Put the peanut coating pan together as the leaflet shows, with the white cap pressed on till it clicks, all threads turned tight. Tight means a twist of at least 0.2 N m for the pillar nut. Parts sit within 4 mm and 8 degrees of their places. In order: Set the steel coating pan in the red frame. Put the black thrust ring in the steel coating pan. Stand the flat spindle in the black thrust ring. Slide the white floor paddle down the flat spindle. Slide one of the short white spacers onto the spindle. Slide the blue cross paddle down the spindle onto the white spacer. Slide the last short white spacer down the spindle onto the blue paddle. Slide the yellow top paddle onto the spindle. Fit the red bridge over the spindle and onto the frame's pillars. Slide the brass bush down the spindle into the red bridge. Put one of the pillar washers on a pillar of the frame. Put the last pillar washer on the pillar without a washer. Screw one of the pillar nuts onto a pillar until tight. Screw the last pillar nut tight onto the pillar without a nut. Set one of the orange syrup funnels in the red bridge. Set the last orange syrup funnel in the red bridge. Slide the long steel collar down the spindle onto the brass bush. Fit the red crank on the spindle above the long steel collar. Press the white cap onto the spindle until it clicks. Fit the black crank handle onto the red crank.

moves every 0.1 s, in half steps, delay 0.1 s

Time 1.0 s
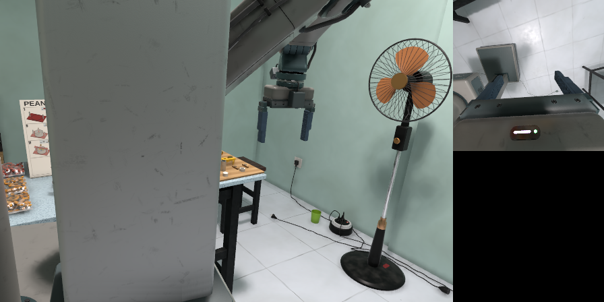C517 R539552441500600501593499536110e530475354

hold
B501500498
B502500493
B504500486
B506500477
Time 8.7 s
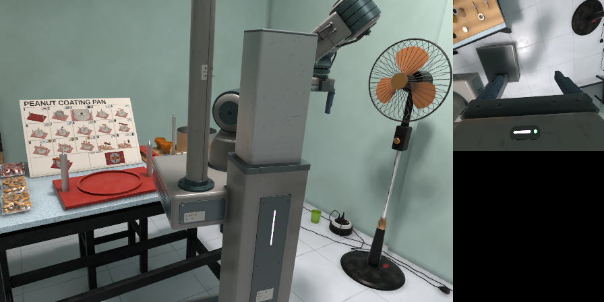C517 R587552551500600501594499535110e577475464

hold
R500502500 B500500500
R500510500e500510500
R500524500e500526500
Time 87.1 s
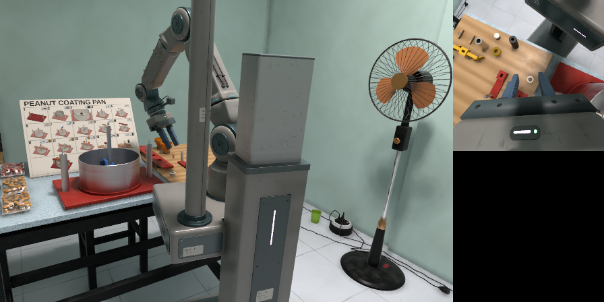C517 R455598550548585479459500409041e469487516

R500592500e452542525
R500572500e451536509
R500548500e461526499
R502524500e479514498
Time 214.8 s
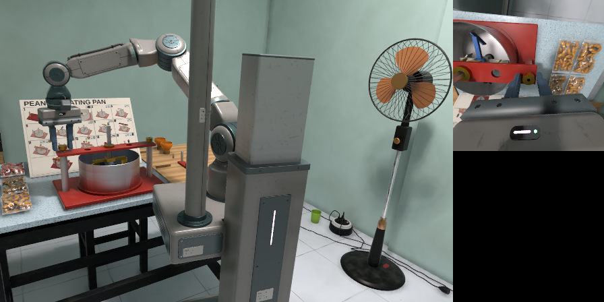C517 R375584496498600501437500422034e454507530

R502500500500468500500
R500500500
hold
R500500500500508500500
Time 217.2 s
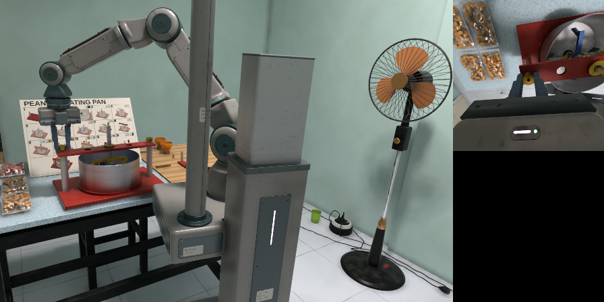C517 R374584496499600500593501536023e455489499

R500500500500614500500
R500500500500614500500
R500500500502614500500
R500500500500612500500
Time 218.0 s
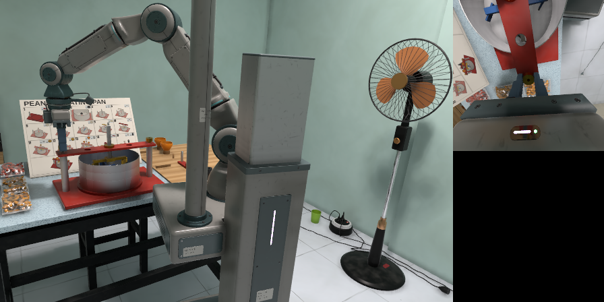C517 R375584496498600500538501407023e454487488

R500500500500532500500
hold
hold
R500500500500500500511
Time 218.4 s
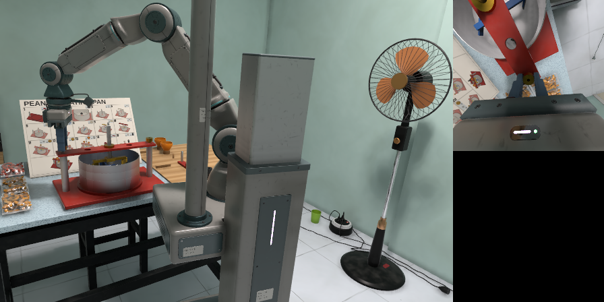C517 R375584496498600500524501403023e454487487

hold
hold
hold
R500500500500494500500
R500500500500464500500
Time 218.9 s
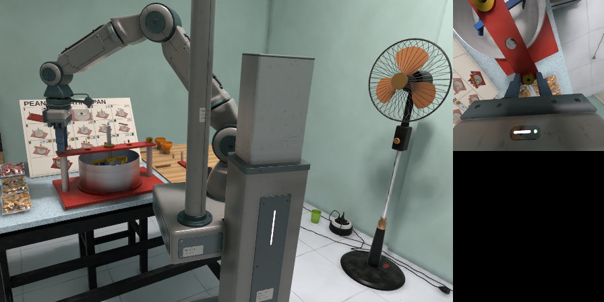C517 R374584496498600500525501403034e454487487

R500500502500432500500
R500500502500406500500
R500500500500392500500
R500500500500388500500
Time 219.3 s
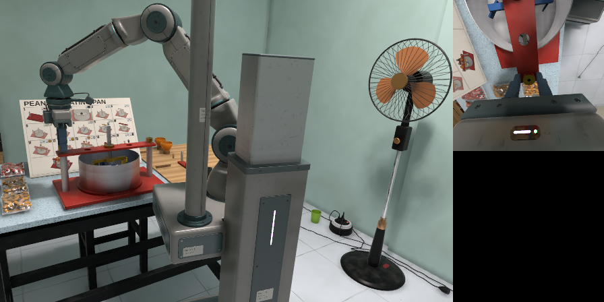C517 R374584496498600500571501430034e455487491

R500500500500388500500e502506534
R500500500500386500500
R500500500500386500500
R500500500500386500500
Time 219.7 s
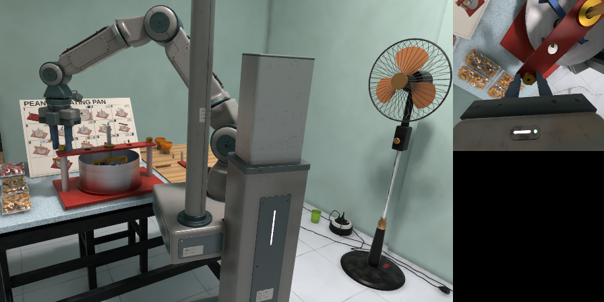C517 R374584496499600501600501506034e455489498

R500500500500386498500
R500500500500386498500
R500500498498388500500
R500498500498388500500
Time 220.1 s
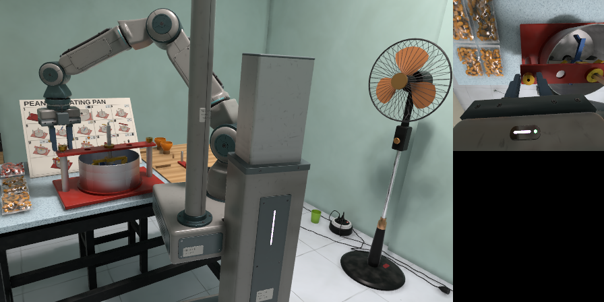C517 R374584496499600501562500579034e455490504

R500498500500386500500e500514536
R500500500500386500500
R500500500500386500500
R502500500500386500500
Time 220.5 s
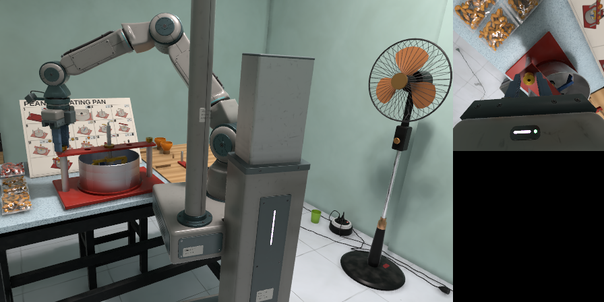C517 R374584496499600501483499598034e455493511

R502500500500388500500
R502502500500388500500
R500500500500386500500e498524537
R500500500500386500500
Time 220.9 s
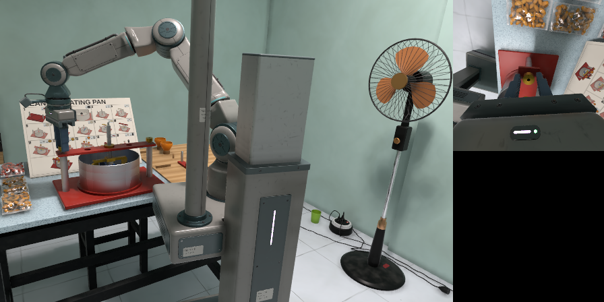C517 R374584496499600501410499543034e455497518

R502500500500386500500
R502500500500386500500
R500500500500388500500
R500500500500394500500e496532535
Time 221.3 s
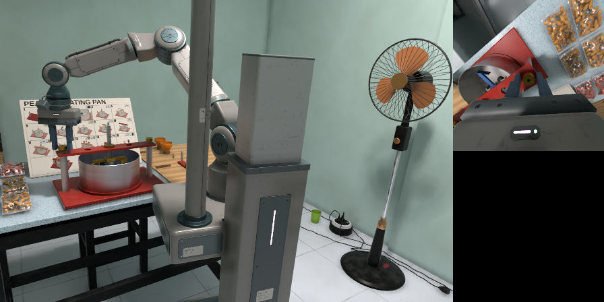C517 R375584496499600501404499471034e455502525

R502500500500404500500
R502500502500422500500
R500500500500442500467
R500500500500468500500
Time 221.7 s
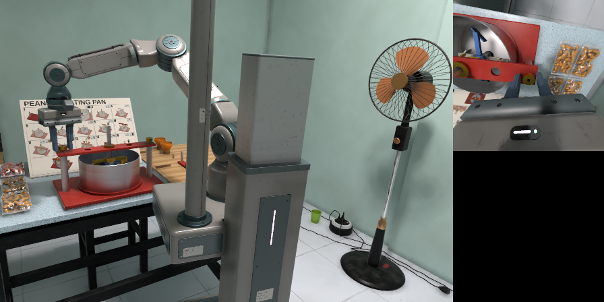C517 R375584496498600501445500417030e454507531

hold
hold
R500500500500508500500
R500500500500536500500
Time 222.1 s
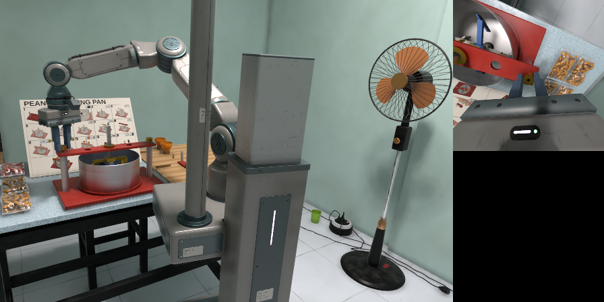C517 R375584496498600501448500414023e454508531

R500500500500568500500
R500502500500594500500e502476477
R500502500500608500500
R500502500500612500500
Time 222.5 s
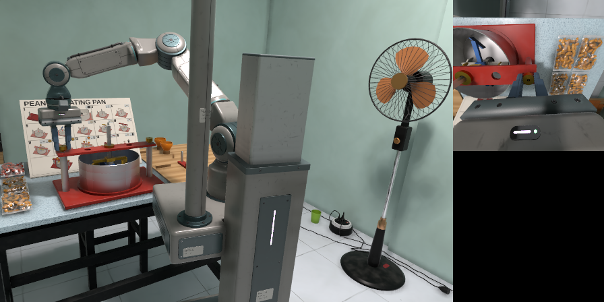C517 R375584496498600501411499454023e455503526

R500502500500614500500
R500502500500614500500
R500502500500614500500e500480467
R500502500500614500500
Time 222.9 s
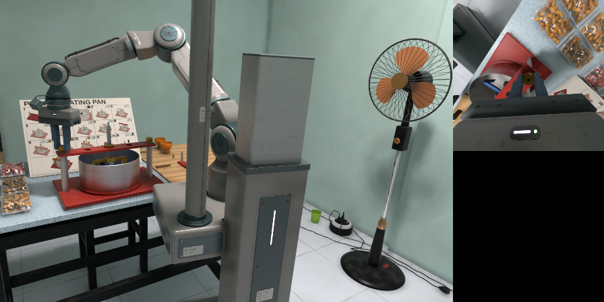C517 R374584496499600501406498535023e455497518

R500502500500614500500
R500502500500612500500
R500502500500612500500
R500502500500614500500e497488470
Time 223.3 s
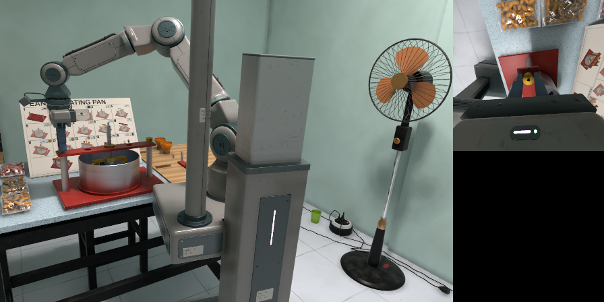C517 R374584496499600501473499596023e455493511

R500502500500614500500
R500502500500614500500
R500502500500614498500
R500502500500614498500
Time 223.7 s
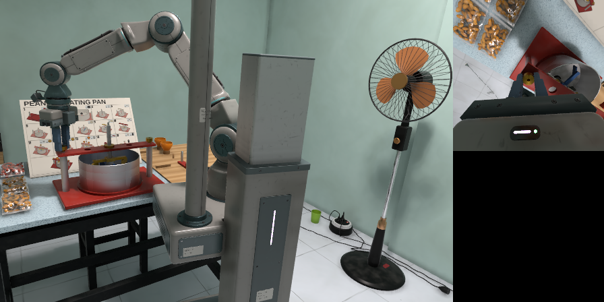C517 R374584496499600500555500584023e455491504

R500502500502612500500
R500502500502612500500
R500502500500614500500e498494476
R500502500500614500500
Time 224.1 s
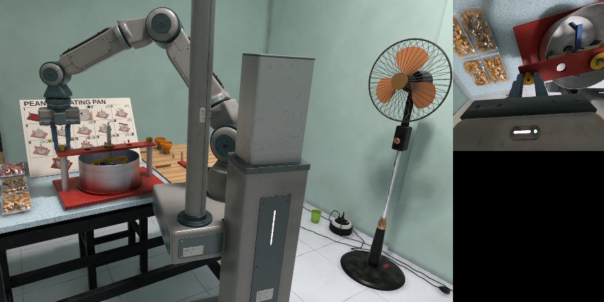C517 R374584496499600500597501526023e455489498

R500502500500614500500
R500502500500614500500
R500502500500612500500
R500502500500606500500
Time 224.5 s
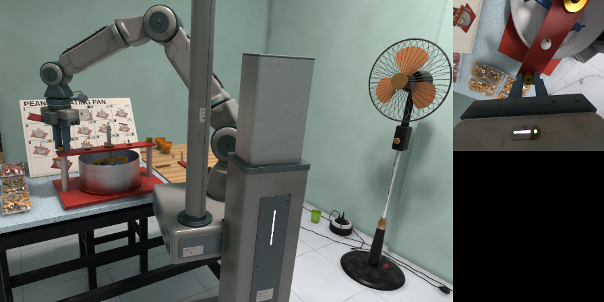C517 R374584496498600500583501445023e455487491

R500502500500596500500
R500502500500578500500
R500502500500558500500
R500502500500532500500
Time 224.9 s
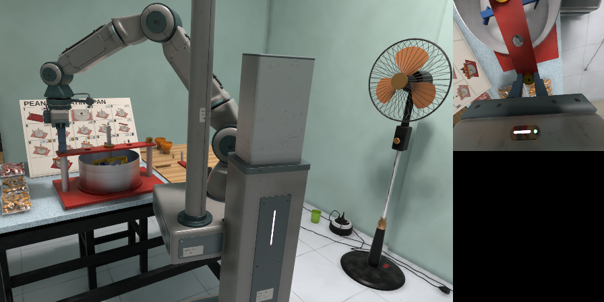C517 R375584496498600500533501406023e454487487

hold
hold
R500500500500498500511
hold
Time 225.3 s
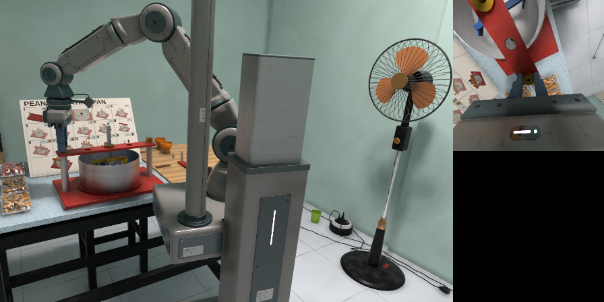C517 R375584496498600500524501403027e454487486

R500500500500494500500
R500500500500464500500
R500500500500430500500
R500500502500406500500e501504530
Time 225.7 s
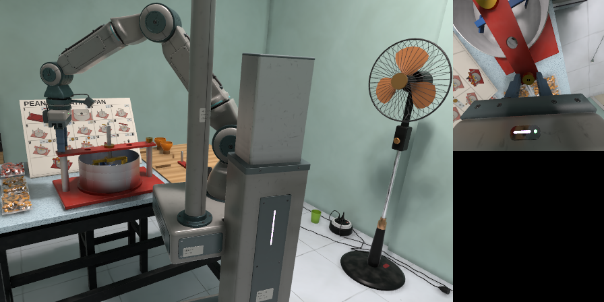C517 R374584496498600500541501409034e454487488

R500500502500394500500
R500500502500388500500
R500500498500386500500
R500500500500386500500
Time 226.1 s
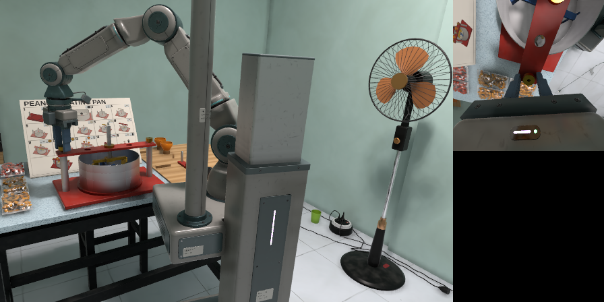C517 R374584496498600500594501465034e455488495

R500500500500386500500
R500500500500386500500
R500500500500386500500
R500500500500386498500e500512535
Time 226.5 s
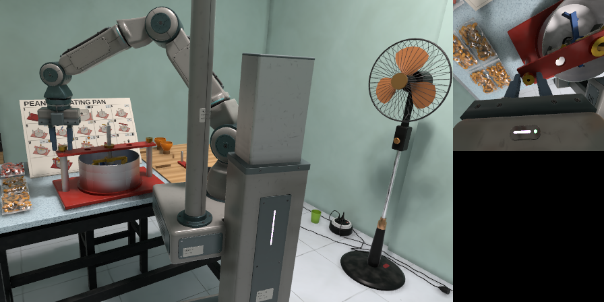C517 R374584496499600500583501556034e455489500

R500500500500388498500
R500500500500388500500
R500498498500386500500
R500500498500386500500
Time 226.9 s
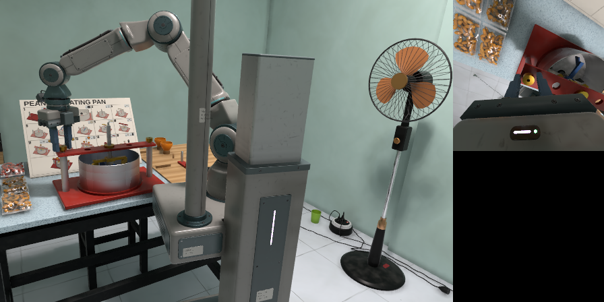C517 R374584496499600501524499597034e455492507

R500500500500386500500
R502500500500386500500e501518538
R502500500500388500500
R500500500500388498500
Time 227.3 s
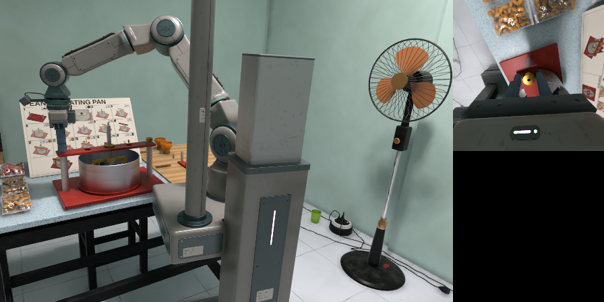C517 R374584496499600501444498583034e455495515

R502500500500386498500
R500500500500386500500
R500500502500386500500
R500500500500386500500e499528541
